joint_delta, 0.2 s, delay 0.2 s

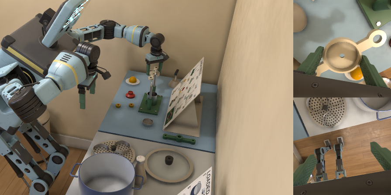R joints 150 52 -85 118 -59 106 -108, 385 -226 329, 0 0 -100, 0 -100 0, 110. L joints 120 64 -92 74 91 -89 -37, 552 510 111, 0 0 -100, -74 -67 0, 73. Torso joints 371. Base. Camera 791 -1416 1132, -12 84 -53, 98 19 9

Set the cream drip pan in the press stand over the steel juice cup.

R502499501499501502500500 L597509507630536403641490 T499 B500500500
